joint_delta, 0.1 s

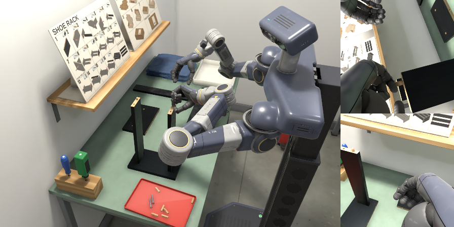R joints 45 69 -42 118 69 -99 64, 442 -118 372, 0 50 -87, 100 -1 -1, 50, tips 15 14 125, 21 79 125, 4 79 126, -12 80 122, -28 82 109. L joints 34 98 -73 137 40 -95 19, 425 91 375, 75 41 -51, -50 86 -4, 7, tips 18 -31 106, 18 -62 107, 6 -43 74, -10 -40 66, -22 -39 60. Torso joints 611. Base. Camera 138 1000 1093, 24 -75 -62, -95 -31 0

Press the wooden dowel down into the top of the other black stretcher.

R498502500495501500498500t501500500i500500500r500499500l500500500 L497494471499491506500501t500500500i500500502m500500500r500500500l500500500 T499 B500500500
